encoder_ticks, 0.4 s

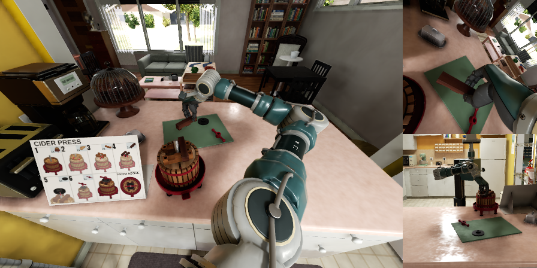R joints 103 106 -91 109 75 -69 25, 406 -529 216, 0 0 -100, 93 -36 0, 19, tips 15 29 124, 24 63 126, 7 64 125, -10 43 56, -22 42 51. Torso joints 770. Base. Head -61 41. Camera 92 -80 592, 37 -65 -66, -87 -49 0
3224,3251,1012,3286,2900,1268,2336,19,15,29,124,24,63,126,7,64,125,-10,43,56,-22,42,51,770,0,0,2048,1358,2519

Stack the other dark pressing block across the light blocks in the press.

3291,3239,1033,3288,3011,1210,2181,5,18,54,115,22,49,121,6,53,120,-10,43,55,-21,41,51,770,0,0,2048,1358,2519
